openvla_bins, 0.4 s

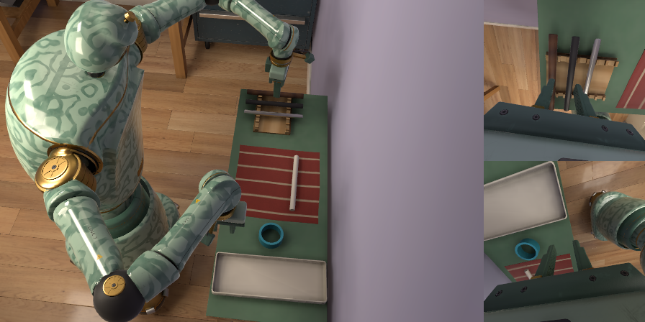R -46 168 1134, 0 50 87, -99 -10 6, 33. L 117 -233 1445, 0 57 82, -25 79 -55, 38. Base. Camera 1133, 0 -57 -82

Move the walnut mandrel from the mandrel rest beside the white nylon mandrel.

128 128 128 128 128 128 76 126 112 138 127 115 109 87 128 128 128
